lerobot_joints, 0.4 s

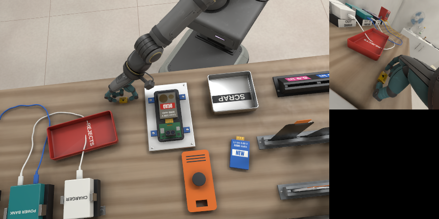R joints 134 -43 123 100 36 19 35, 601 -22 805, 25 19 -95, 63 -77 1, 26, tips 14 13 90, 13 65 91, 5 37 58. Torso joints 413. Camera 781 299 1588, -27 -23 -94, -54 84 -5
{"j1.pos": 134.0, "j2.pos": -43.3, "j3.pos": 123.3, "j4.pos": 100.4, "j5.pos": 36.1, "j6.pos": 18.6, "j7.pos": 35.5, "grip.pos": 32, "thumb_x.pos": 13.7, "thumb_y.pos": 13.0, "thumb_z.pos": 90.2, "index_x.pos": 13.2, "index_y.pos": 65.3, "index_z.pos": 91.4, "middle_x.pos": 5.0, "middle_y.pos": 37.2, "middle_z.pos": 57.7, "t1.pos": 412.7}

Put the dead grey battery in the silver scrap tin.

{"j1.pos": 129.4, "j2.pos": -40.3, "j3.pos": 117.2, "j4.pos": 99.4, "j5.pos": 33.7, "j6.pos": 24.0, "j7.pos": 37.1, "grip.pos": 48, "thumb_x.pos": 12.7, "thumb_y.pos": 1.8, "thumb_z.pos": 99.1, "index_x.pos": 12.2, "index_y.pos": 77.8, "index_z.pos": 101.4, "middle_x.pos": 5.0, "middle_y.pos": 36.8, "middle_z.pos": 61.5, "t1.pos": 412.7}
